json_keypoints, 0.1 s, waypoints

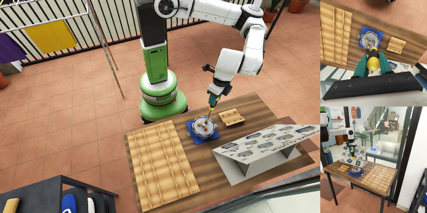R 712 98 277, 0 0 -100, -48 88 0, 33. Base. Camera 1072 -222 884, -55 10 -83, 28 96 -7
{"arm": {"points": [712.5, 98.6, 397.3, 724.7, 75.0, 277.3, 699.5, 121.5, 277.2]}, "base": [0.0, 0.0, 0.000]}

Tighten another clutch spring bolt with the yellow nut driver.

{"arm": {"points": [712.1, 98.8, 397.8, 711.5, 88.6, 277.8, 711.5, 108.6, 277.8]}, "base": [0.1, -0.2, -0.001]}
